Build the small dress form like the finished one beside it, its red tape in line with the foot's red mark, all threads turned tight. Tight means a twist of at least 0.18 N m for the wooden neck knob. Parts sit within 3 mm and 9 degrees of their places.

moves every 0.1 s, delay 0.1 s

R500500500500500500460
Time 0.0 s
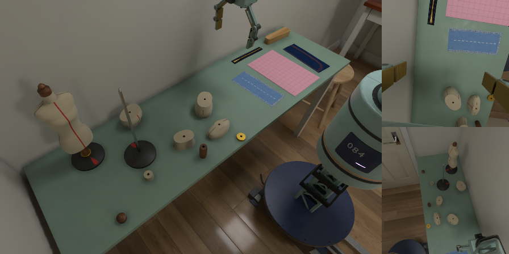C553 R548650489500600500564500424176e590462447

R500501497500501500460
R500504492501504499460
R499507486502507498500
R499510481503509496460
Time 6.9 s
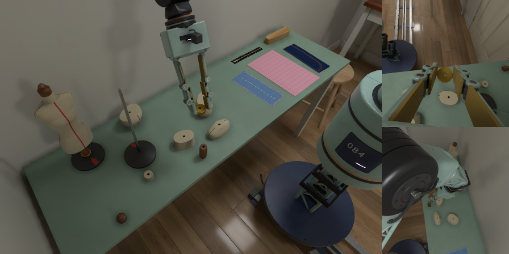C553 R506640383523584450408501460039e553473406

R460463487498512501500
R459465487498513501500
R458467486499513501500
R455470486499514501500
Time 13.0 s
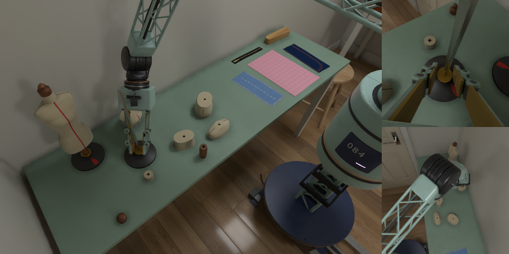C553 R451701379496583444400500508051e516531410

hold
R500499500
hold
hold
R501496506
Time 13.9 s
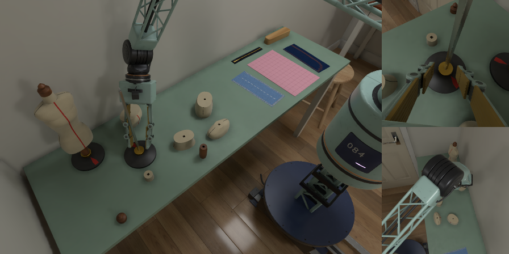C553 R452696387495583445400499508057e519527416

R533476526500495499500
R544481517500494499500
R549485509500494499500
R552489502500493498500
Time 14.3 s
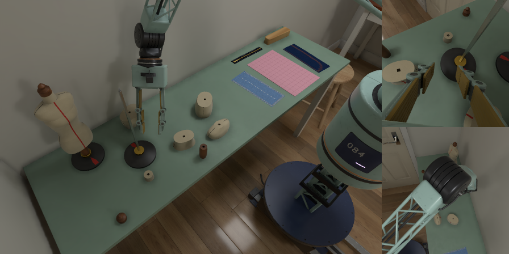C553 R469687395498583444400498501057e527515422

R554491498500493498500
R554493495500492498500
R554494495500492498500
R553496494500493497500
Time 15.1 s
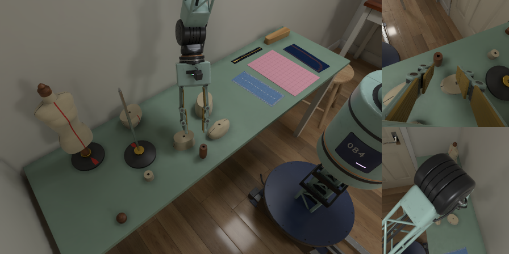C553 R510684391507583445401498485057e536501425

R511511490
R504508494
R501503497500499498500
hold
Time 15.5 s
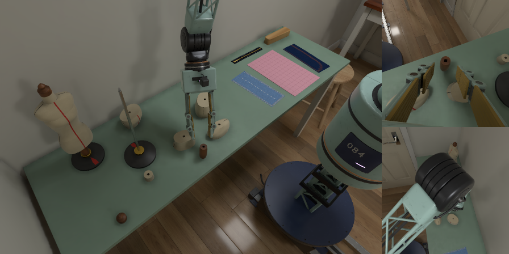C553 R513687388509583445401500484057e534503424

hold
R501506497
R502511493
R502517488
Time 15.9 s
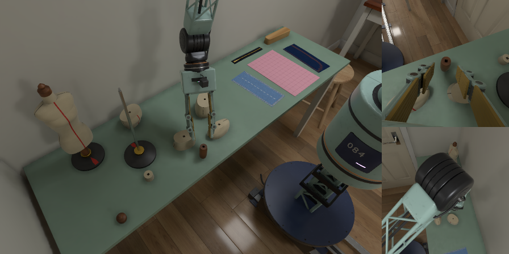C553 R513689387509583445401500483057e533505423

R502520486
R502523485
R503524484
R502520486
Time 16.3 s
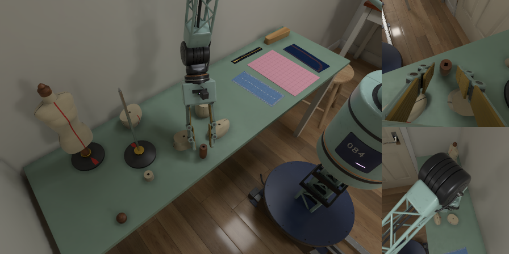C553 R514698381510583445401501483057e527512420

R502517489
R501510493
R501506496
hold
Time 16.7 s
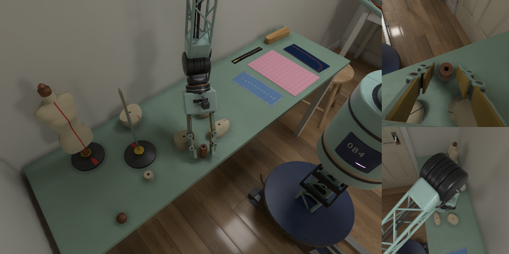C553 R515704377510583445401500483057e524517418

hold
hold
R500500500500500500460
hold
hold
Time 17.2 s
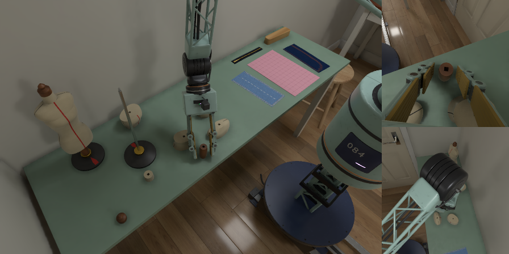C553 R515704377509583445401500483057e524517418

hold
hold
hold
hold
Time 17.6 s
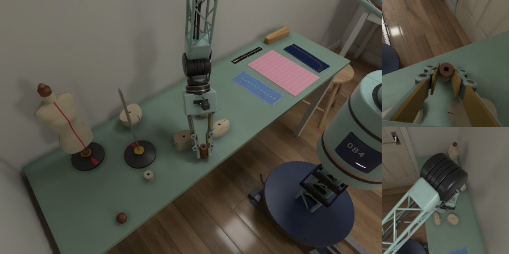C553 R515704377509583445401500483030e524517418

hold
R500499500
R500495500
R500489500
R497480500500502500500
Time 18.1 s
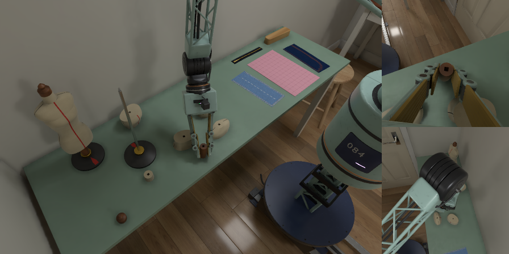C553 R515702377509583445401500484030e525515418

R493472500500504500500
R488462501499508500500
R484456502499511500500
R480453502499513500500
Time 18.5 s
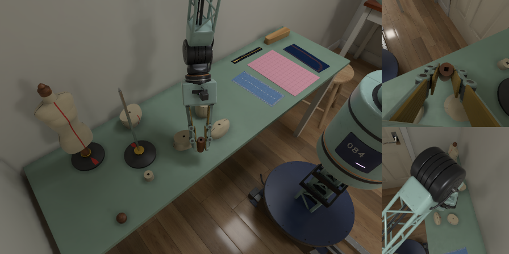C553 R510687377503583445400500494030e533501416

R477452502499514499500
R477453502499514499500
R476453503499515500500
R476454502499516501500
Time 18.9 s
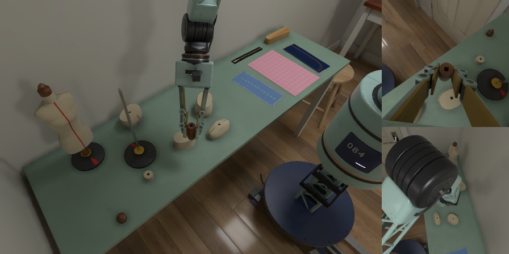C553 R501667378492584446401501515030e544485412

R476453502499516501500
R476453503499515500500
R476453503499515500500
R476454503499515501500
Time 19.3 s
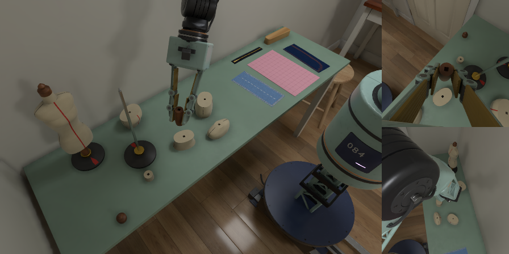C553 R491647379480583449407501537030e556470407

R476454502500516501500
R476453502500516501500
R476453503500516501500
R476453503499516501500
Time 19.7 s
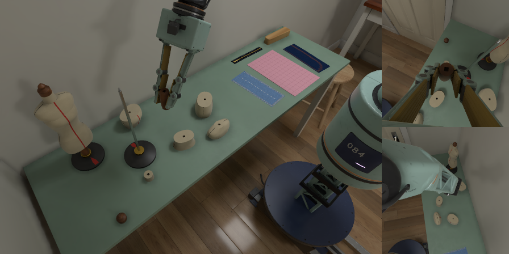C553 R481628380468583455418500558030e569458401

R476454502499515501500
R478459502500513501500
R482466502500511501500
R487476502500509501500
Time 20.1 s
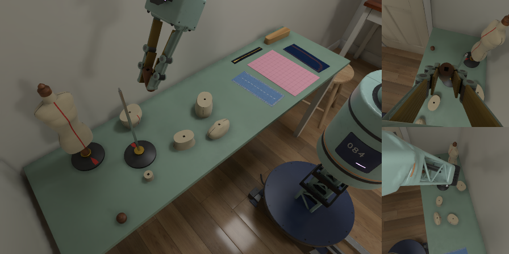C553 R472610381460583462431501573030e579450395

R491483501500506501500
R495491500
hold
hold
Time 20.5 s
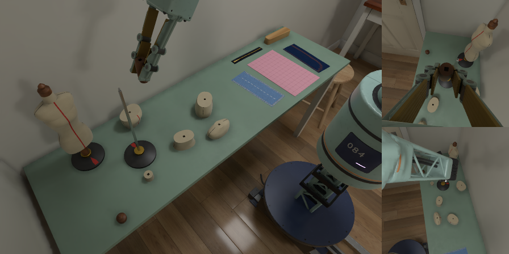C553 R469606381458583464435500576030e582448393

hold
R493500499
R484500498
R474501496
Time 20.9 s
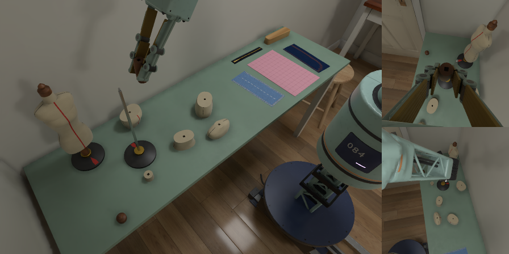C553 R466606381458583464435500576030e580449393

R468501495500501500500
R468501495
R472502495
R480503496
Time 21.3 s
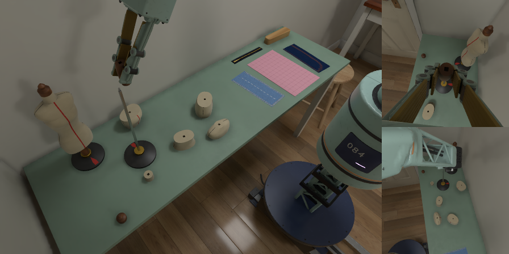C553 R454607379459584464435501576030e572454392

R488506498
R495508499
R499508500
R501508500
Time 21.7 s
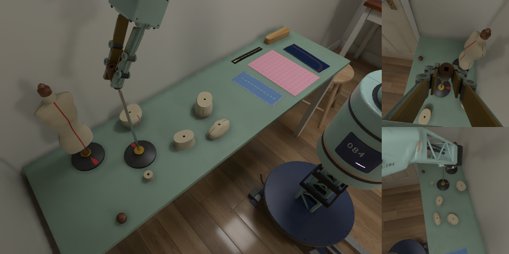C553 R451610378458583464436500577030e569456392

R500508501
R500508500
R500507500
R500505500
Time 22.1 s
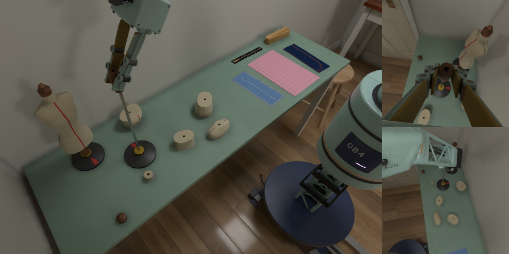C553 R451613378458583464436500577030e567458393

R500504500
R500503500
R500502500
R501501500
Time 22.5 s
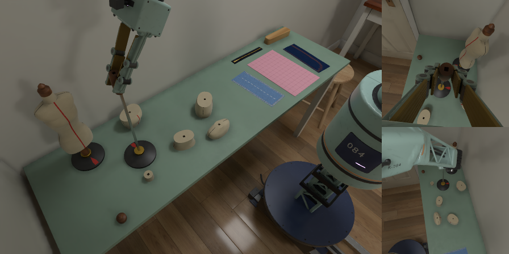C553 R451614378458583464436500577030e566458393

hold
hold
hold
R500505500
R500512500
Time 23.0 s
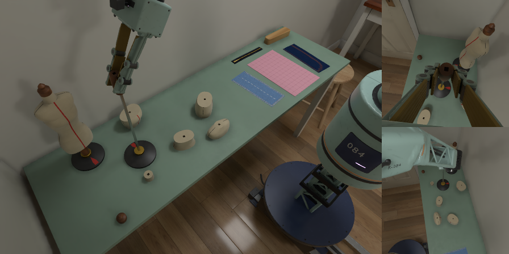C553 R451615378458583464436500577030e566459393

R500521500
R500527500
R500535500
R500542500
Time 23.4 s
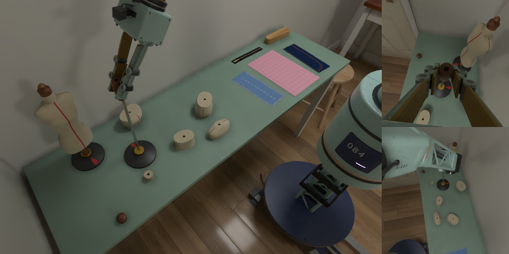C553 R451624378458583464436500576030e559464394

R500548500
R500552500
R500553500
R500553500
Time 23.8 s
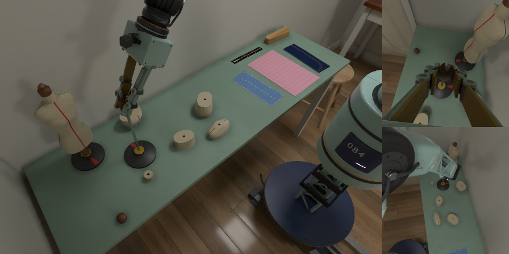C553 R451645378458583464435501576030e547476397

R500553501
R500553500
R500553500
R500552500
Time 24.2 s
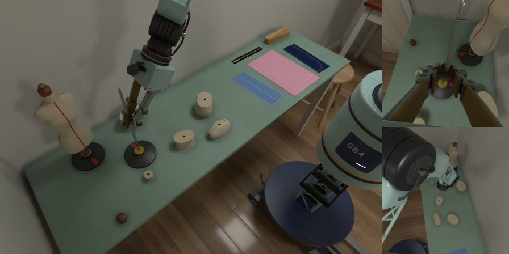C553 R451667378458583464435501576030e534492399

R500549501
R500544500
R501536500
R501529500
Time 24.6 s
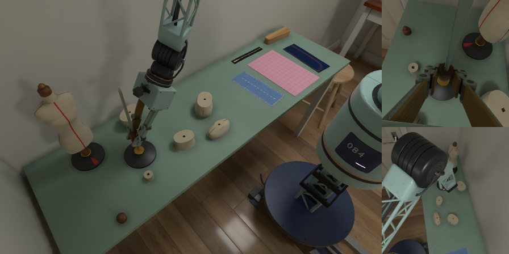C553 R451687378458583464435501576030e525507401

R500521500
R500513500
R500507500500500500500
R500504500
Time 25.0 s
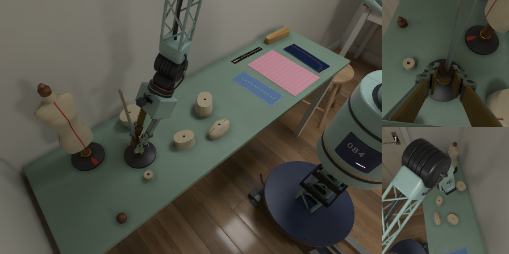C553 R451695378458583464436501576030e522513402

hold
R500501500500500500519
hold
hold
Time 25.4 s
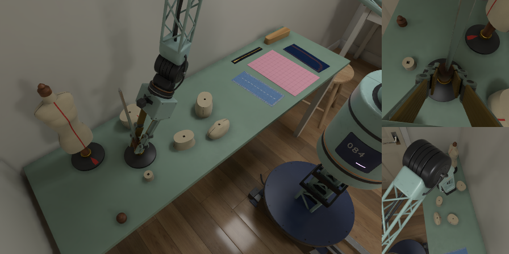C553 R451696378457583464436500576032e522513402

R500501500
hold
hold
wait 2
R505496504
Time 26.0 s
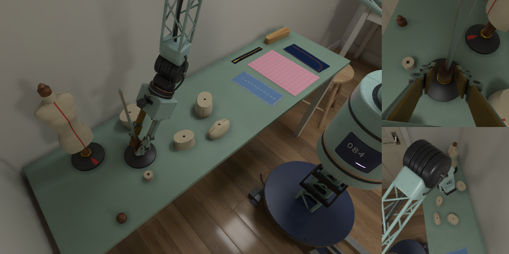C553 R451696378457583464436500576049e522513402

R512491510
R519484517500499500500
R525481522500498500540
R532481528500496500540
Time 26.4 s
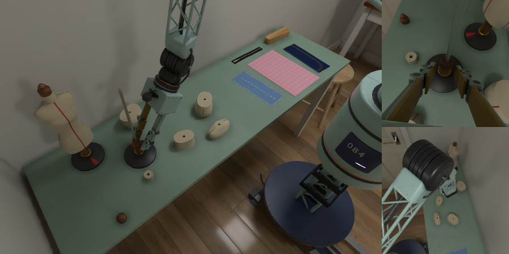C553 R458690385457583464435500576049e527507407

R537483535500493499540
R538487539499491499540
R539491541499491499535
R540495542499490499500
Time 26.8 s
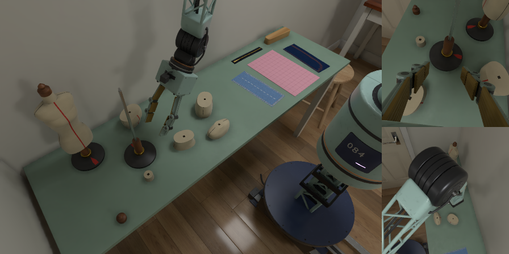C553 R473684400460583460428499569090e536500423

R539496543500489498500
R538498543500489498500
R538499543500488498500
R538500543500488499500
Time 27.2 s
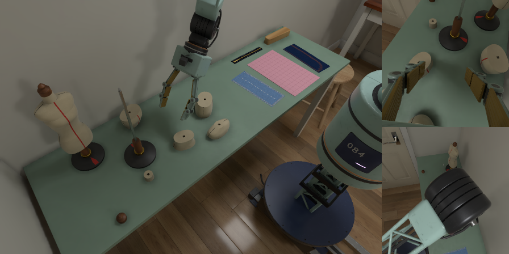C553 R489683418467583454418499557103e545499441

R538500544500489499500
R539500544500489498500
R538500544500489498500
R538501543500488499500
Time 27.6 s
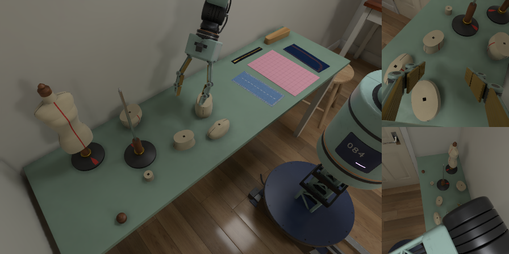C553 R505682436475582449410499544103e555500457

R538503542501488499500
R534507537501489498500
R528510528501491498500
R518513514501494498500
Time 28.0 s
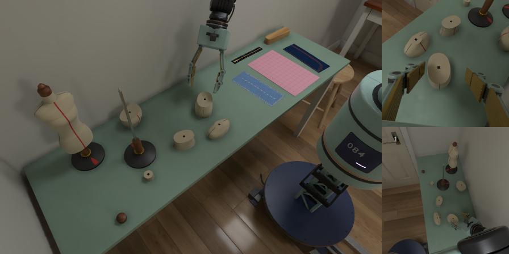C553 R519684452482582446405499530103e563503470

R508514503
R501510498501498499500
R500504499501499499500
hold
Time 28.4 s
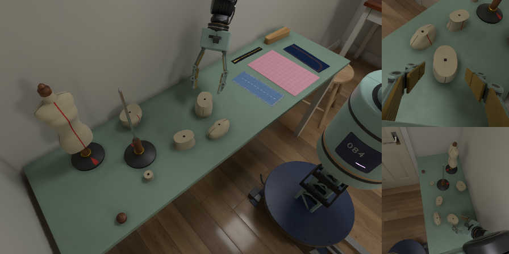C553 R521688452485583446404500527103e562507471

hold
R499506496
R498511492
R496518488
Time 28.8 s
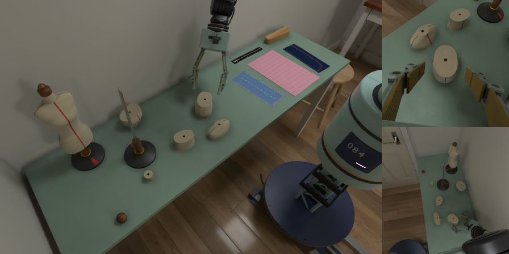C553 R520690451485583446404500527103e560508471

R496521486
R495524484
R495525484
R496522486
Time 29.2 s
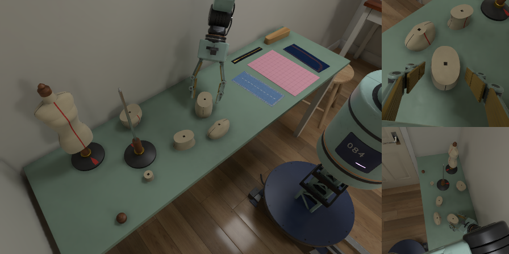C553 R518700444485583446404501527103e554516470

R497517488
R498511493
R499506496
R500502499
